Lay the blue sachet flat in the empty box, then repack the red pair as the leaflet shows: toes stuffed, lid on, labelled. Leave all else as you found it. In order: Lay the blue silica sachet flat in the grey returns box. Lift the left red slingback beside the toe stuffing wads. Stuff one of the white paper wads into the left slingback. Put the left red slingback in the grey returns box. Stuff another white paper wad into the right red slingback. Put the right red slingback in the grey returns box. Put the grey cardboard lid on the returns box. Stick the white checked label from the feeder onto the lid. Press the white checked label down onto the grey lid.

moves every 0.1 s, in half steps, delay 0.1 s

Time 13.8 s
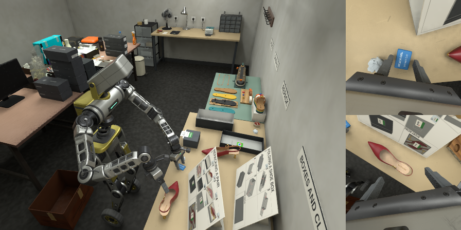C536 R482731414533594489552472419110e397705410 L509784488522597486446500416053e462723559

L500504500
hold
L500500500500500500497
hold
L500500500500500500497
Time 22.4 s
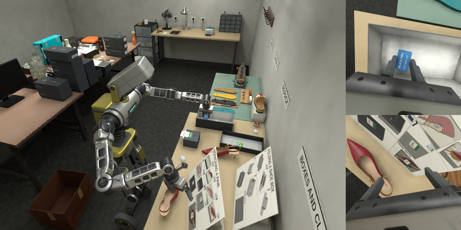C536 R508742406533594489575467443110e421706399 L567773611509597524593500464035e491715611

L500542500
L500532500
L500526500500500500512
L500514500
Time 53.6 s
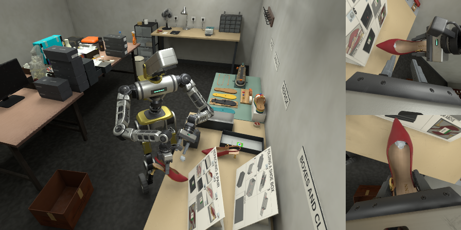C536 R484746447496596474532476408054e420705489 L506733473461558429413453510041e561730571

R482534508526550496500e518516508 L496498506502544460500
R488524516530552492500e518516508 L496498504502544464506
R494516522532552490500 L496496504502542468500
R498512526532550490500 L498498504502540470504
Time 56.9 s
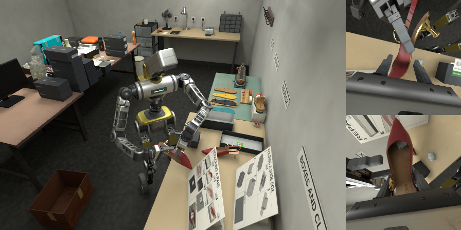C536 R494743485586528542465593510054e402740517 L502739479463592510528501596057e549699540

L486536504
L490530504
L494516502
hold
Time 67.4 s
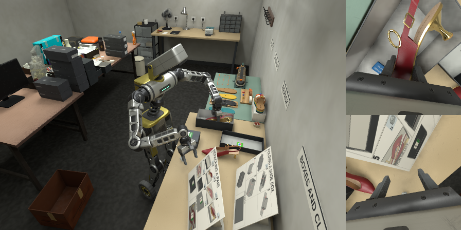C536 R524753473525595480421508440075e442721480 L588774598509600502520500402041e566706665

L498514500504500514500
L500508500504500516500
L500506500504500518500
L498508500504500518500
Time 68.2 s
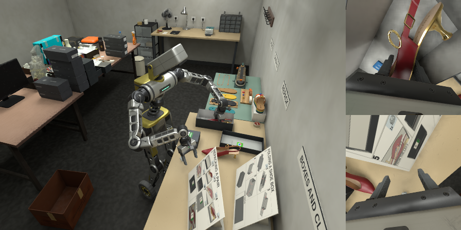C536 R524753473525595480421508440075e442721480 L587779598487599507519510402051e568710659

hold
hold
hold
L502488500
L504474498
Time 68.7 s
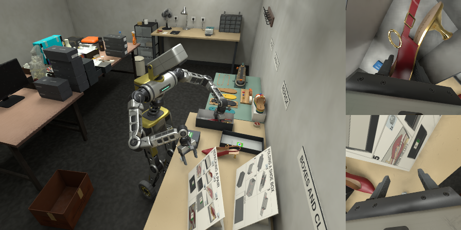C536 R524753473525595480421508440075e442721480 L587779598488599507519510402051e568710659

L504466498
L504464498500500502500
L504454498
L502444498
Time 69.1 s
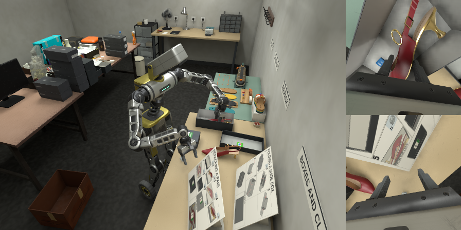C536 R524753473525595480421508440075e442721480 L588773597487599508518510402051e568708659

L500430500
L498424498500504500500
R500500500500498500500 L490442486496522502500
R498502498498494500500 L480468472490542506500
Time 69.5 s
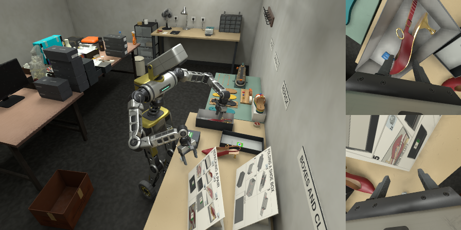C536 R524753473525595480421508440075e442721480 L588758597487599507517510402051e570703660

R498506496496488502500 L466486456486556508500
R498508496496482504500 L454494442484560508503
R498508496494476504500 L448500434482562506500
R498510498492472506500 L444502430482562506500
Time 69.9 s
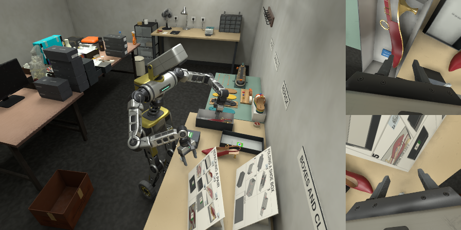C536 R524754473525595480426505433075e441720479 L581754588485599504480500402054e571704656

R498512498490466508500 L442504426482562504500
R498514498490460508500 L442504424480560502500
R498514498490456508500 L442504424480560502500
R498514496488452510500 L440506426480560502503
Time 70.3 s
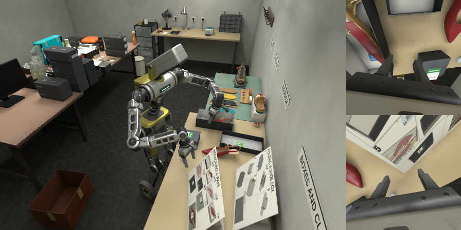C536 R523756472525595480445497416075e439719478 L569754572482598498438487423054e573709645

R496512494486450510500 L442506426480562502500
R496512494486446510500 L442506424480560500500
R494512494486444512500 L442506424478560498500
R492510490486444512500 L442506426478560498500
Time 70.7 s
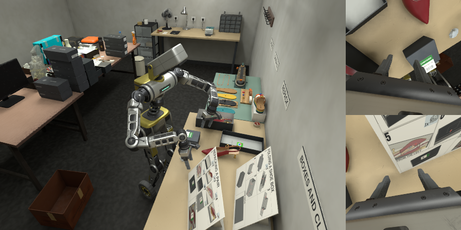C536 R523759471525595480481485403075e438716477 L556756556479597493411477461057e573713631

R492508488486444510500 L444508428478560498500
R488506486486444512500 L442510426478560496500
R486504484484446512500 L442510426476560496500
R486504482486446510500 L444512426476560496500
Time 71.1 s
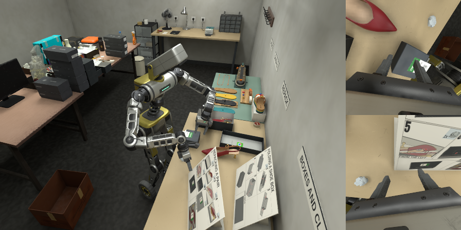C536 R521761469525595481524475406075e435713475 L543757540476596487403477508057e570716617

R484504480488448510500 L442514428476558494500
R482504476488452510500 L440518426474558492500
R484504478488454508500 L440526426474558492500
R484506480488458508500 L442530428476552492500
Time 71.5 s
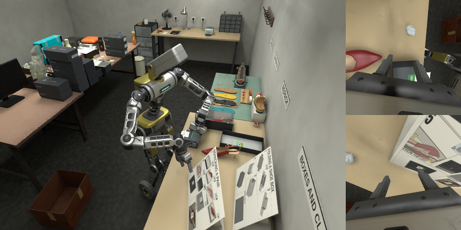C536 R518762465525595481555470422075e432710474 L532760526473595483414484548057e565717603

R488508486492470506500 L454528444482540494500
R494508492496482504500 L468522464488526496500
R498506496498490504500 L482516480494514498500
R498504498498494502500 L490510488496506498500
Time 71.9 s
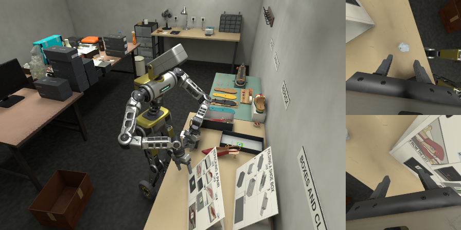C536 R515763461525595481576468443075e429708473 L520766512471593478436498577057e558719593

L496504494
L498502498
hold
L500502500500502500500
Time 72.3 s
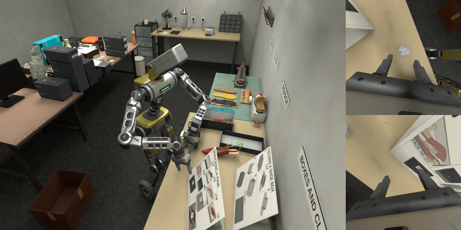C536 R514764461525595481578469445075e429708473 L519768510471593477439500579057e557719591

hold
hold
hold
L494514496500502502500
L486532492500506502500
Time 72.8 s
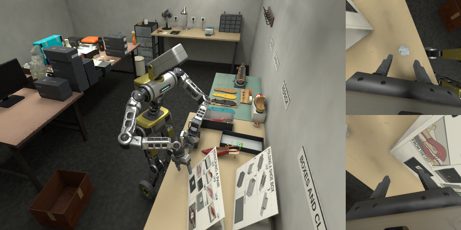C536 R514764461525595481578469445075e429708473 L519768510471593477439500580057e557719591

R500500500500498500500 L482548488
L482554486
L484550488
L486538492
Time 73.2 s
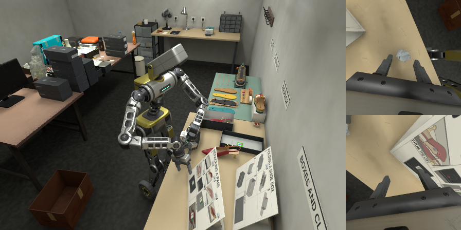C536 R514764461525595481578469446075e429708473 L515779508469593479442499581057e552722589

L490530494
L492524494
L496514496
hold
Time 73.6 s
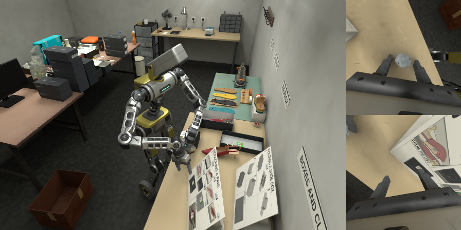C536 R514764461525595481578469446075e429708473 L513785506469593478441500581057e549725587

hold
L500500500500500500497
hold
hold
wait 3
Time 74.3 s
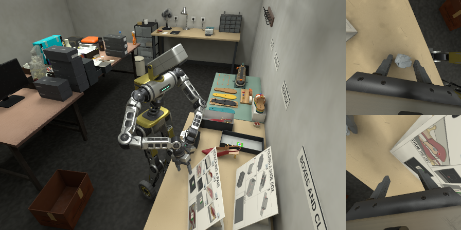C536 R514764461525595481578469446075e429708473 L512785506469593478442500581057e548725587

L500500500500500500497
hold
L500500500500500500497
hold
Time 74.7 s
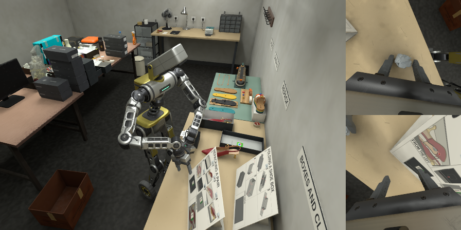C536 R514764461525595481578469446075e429708473 L512785506469593478442500581051e548725587

L500500500500500500497
hold
L500500500500500500497
hold
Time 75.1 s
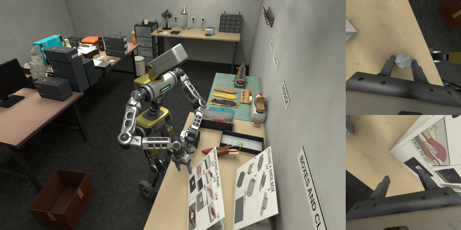C536 R514764461525595481578469446075e429708473 L512785506469593478442500581045e548725587

L500500500500500500497
hold
L500500500500500500497
L500500500500500500497
L500500500500500500497
L500496500500500500497
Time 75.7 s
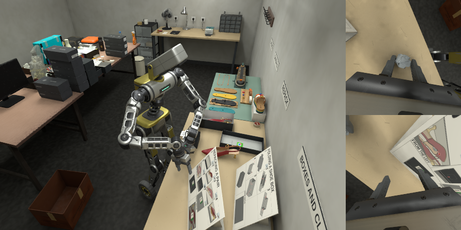C536 R514764461525595481578469446075e429708473 L512785506469593478442500581040e548725587

L500478500500500500497
L502456500500500500497
L504438500500500498497
R496502502500498502500 L508430504500498494497
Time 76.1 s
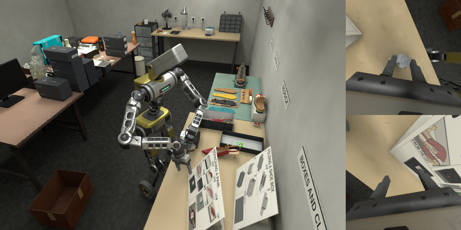C536 R514764461525595481578469446075e429708473 L513778506469593478442500581038e550723587

R482502510504488508500 L528432518498496488497
R466504520508476514500 L550438534498496482497
R450502528512460518500 L570448550500494478497
R440500534518448522500 L578456560500494478497e550476554
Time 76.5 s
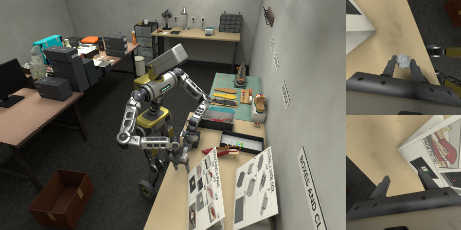C536 R509765464520597487586476455075e427707473 L520764511480595476440507579036e557717590

R436498534520444524500 L578462566500496480497
R438496534522444522500 L578464566500496482497
R440494534526442518500 L576462566500496484497
R440494534528442516500 L576462566502496484497
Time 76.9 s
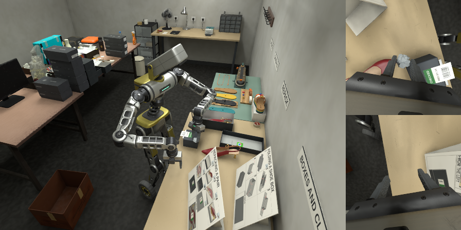C536 R496764471505600508600496493075e422703473 L538756525495597475438517577036e568711603

R442492532528446514500 L574464568502496484497
R444492530528450510500 L572466566500496484497
R454492526524460506500 L562476556500496488500
R466496520518472504500 L546488542500498490497
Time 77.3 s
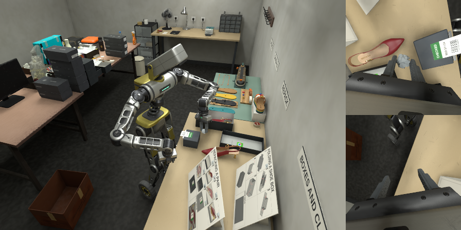C536 R484762478490596528595501532075e419701473 L554748540508596475438524575035e575705618

R482498510510486502500 L524496522
R494500502 L508500506502500498497
L500500500
hold
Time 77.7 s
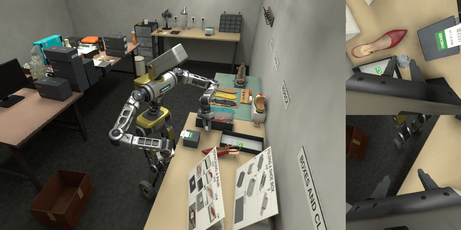C536 R480762480486594532592500540075e417700473 L558747544511596475439526575035e577703625

L500500500500500500497
B500500505
B500500515
B500500526
B500500536
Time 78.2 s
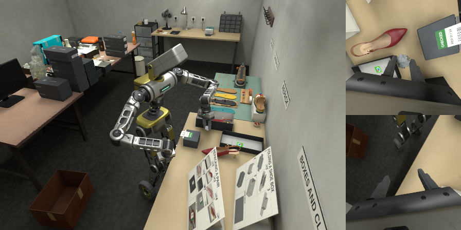C536 R482762481485594532591500542075e420700472 L559747545511596476438526574035e576702627

L500500502 B500500545
R502500500 B500500554
R502500502500498500500 B500500562
B500500568
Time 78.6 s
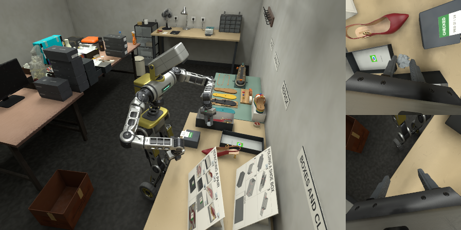C536 R497762484481594530585500553075e436700468 L565747559515596477428526565035e571702642

L500500502500498500500 B500500573
B500500577
R502500500 B500500579
B500500579
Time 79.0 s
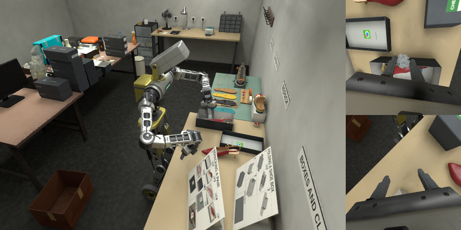C536 R520762495475593525570500571075e464700465 L570747582519596481416526547035e558702664

B500500578
L500500500 B500500576
B500500573
B500500568
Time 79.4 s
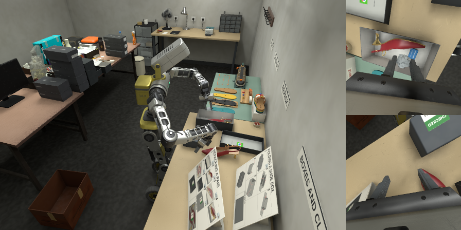C536 R542762512470593518552500586075e495701470 L569747608523596486407526526035e538702685

B500500561
R498500498 B500500553
B500500544
L500500498 B500500535
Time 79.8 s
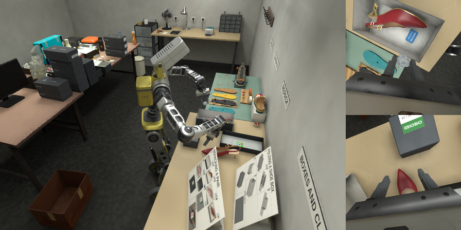C536 R556762528467594512535500594075e517700478 L565747628525596491404526508035e520703698

B500500525
L502500498 B500500514
R498500498500502500500 L502500498500502500500
hold
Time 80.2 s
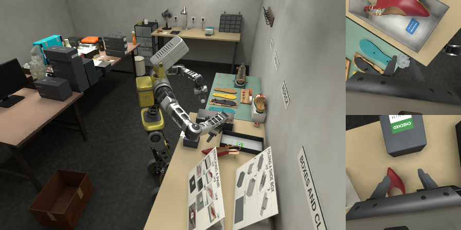C536 R561762536466594509527500596075e526700483 L562747636526596493403526500035e511703702

hold
hold
R518496492
R540492482
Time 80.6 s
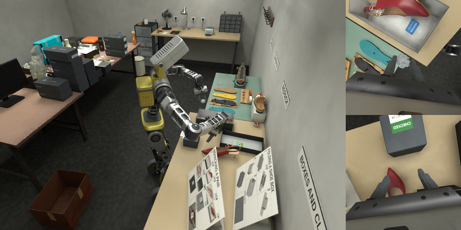C536 R560762536466594510528500596075e526700483 L562747636526596493403526501035e511703702

R564488472
R580484464500498500500
R594482451
R600480441
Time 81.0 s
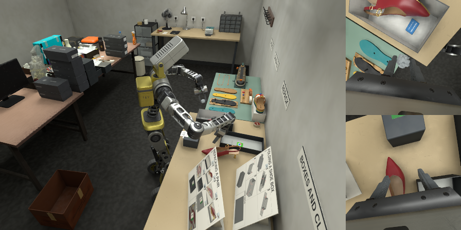C536 R573759530466593510527500596075e531701487 L562747636526596493403526501035e511703702

R592480437
R578484442500498500500
R558490454
R540496468
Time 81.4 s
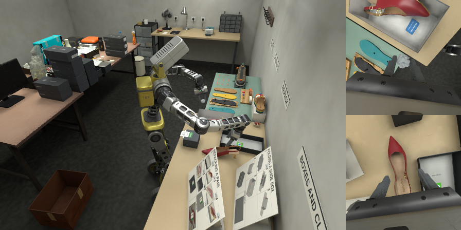C536 R592755517465593510527499596075e541699496 L562747636526596493403526501035e511703702

R522498482
R512498490
hold
R502502498
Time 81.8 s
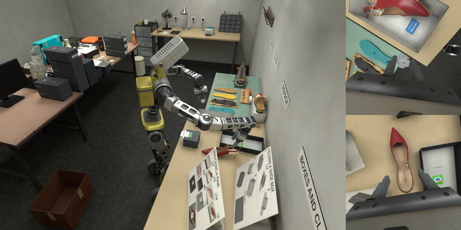C536 R598754513465593510526499596075e545698502 L562747636526596493403526501035e511703702

hold
hold
hold
R494514502
R488532502
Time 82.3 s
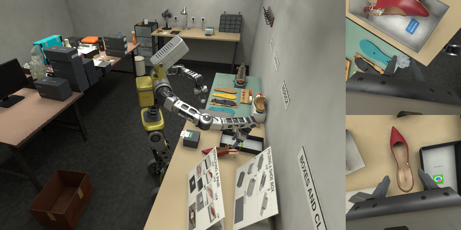C536 R598755512465593510526500596075e546698502 L562747636526596493403526501035e511703702

R482548504498498500500
R478556506
R476560506
R478558506
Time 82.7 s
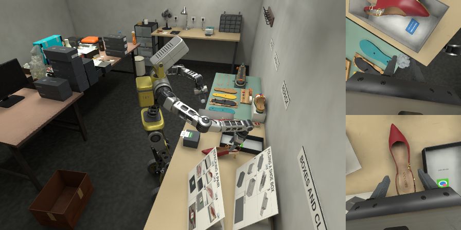C536 R595764513465593509525501597075e543702500 L562747636526596493403526501035e511703702

R484548504
R486536502
R488528502
R492524502
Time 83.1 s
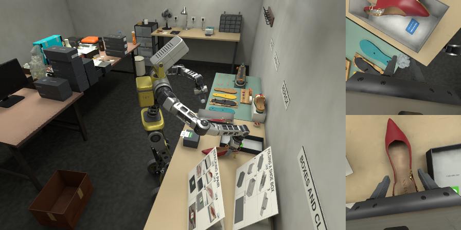C536 R591774514465593509525501597075e541706499 L562747636526596493403526501035e511703702

R496514502
hold
hold
R500500500500500500460
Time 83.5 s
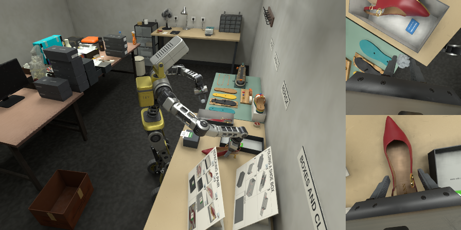C536 R590778515465593509525501597075e540707499 L562747636526596493403526501035e511703702

R500500500500500500460
R500500500500500500460
R500500500500500500490
R500500500500500500490
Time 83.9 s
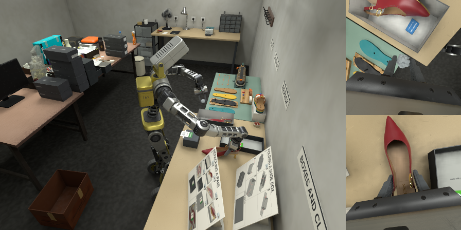C536 R590778515465593509525501597050e540707499 L562747636526596493403526501035e511703702

R500500500500500500490
R500500500500500500490
R500500500500500500490 L500500500500500500497
hold
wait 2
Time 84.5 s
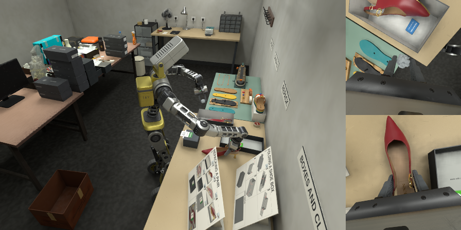C536 R590778515465593509525501597048e540707499 L562747636526596493403526501035e511703702

hold
R500478500
R500456500
R498440500498504500500
R490432504498508502500
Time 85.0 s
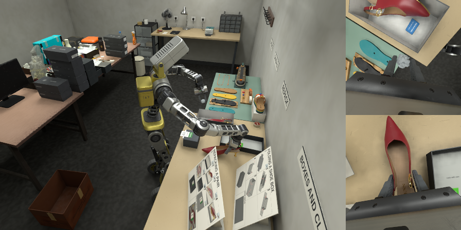C536 R590772515466594508526501597048e539706497 L562747636526596493403526501035e511703702

R468428514496512504500 L498498498496496502500
R444428526494516506500 L496494498492492506500
R422434542492518506500 L494492498488488508500
R408440557492518506500 L492492496484486512500
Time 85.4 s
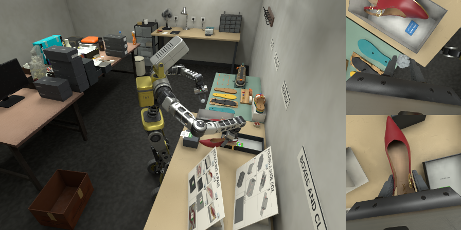C536 R581757519465593508535505593048e535700490 L561746636523597490403523496035e511703702

R404448571492520508500 L490492496480482516500
R408456579492524508500 L488490498478478518500
R415464586490530510500 L486490496476474524500
R423468592486536510500 L486490494474472528500
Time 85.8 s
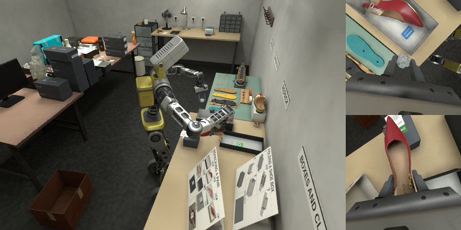C536 R561746534463592508550513586048e528697483 L559744635514597478403509479035e509704704

R433474594482540512500 L486490494472470532500
R445478596480544512500 L486490496472468534500
R455484596478548514500 L486490494474468538500
R461486594476550514500e548518554 L488490492476468542500
